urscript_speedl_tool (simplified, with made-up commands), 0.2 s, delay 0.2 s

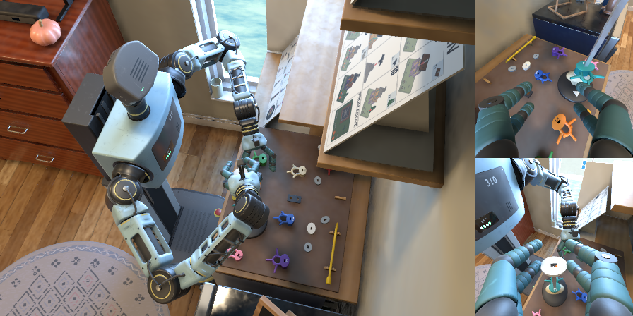R -81 1087 590, -17 53 83, 98 0 20, 33, tips 19 -25 131, 19 25 131, -19 27 131, -19 -27 131. L -25 1319 704, 20 64 -74, -96 0 -27, 64, tips 19 40 131, 19 -40 131, -19 -40 131, -19 40 131. Base. Camera 2257, -7 87 50, 100 8 0

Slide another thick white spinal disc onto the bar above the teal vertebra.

right: speedl(in_tool([-0.010, 0.001, 0.005, 0.00, 0.00, 0.00]), a=5)
right: rq_move(179)
right: set_thumb([0.000, 0.000, 0.000])
right: set_index([0.000, 0.000, 0.000])
right: set_middle([0.000, 0.000, 0.000])
right: set_ring([0.000, 0.000, 0.000])
left: speedl(in_tool([0.000, 0.000, 0.000, 0.00, 0.00, 0.00]), a=5)
left: rq_move(108)
left: set_thumb([0.000, 0.000, 0.000])
left: set_index([0.000, 0.000, 0.000])
left: set_middle([0.000, 0.000, 0.000])
left: set_ring([0.000, 0.000, 0.000])
set_base([0.000, 0.000, 0.00])
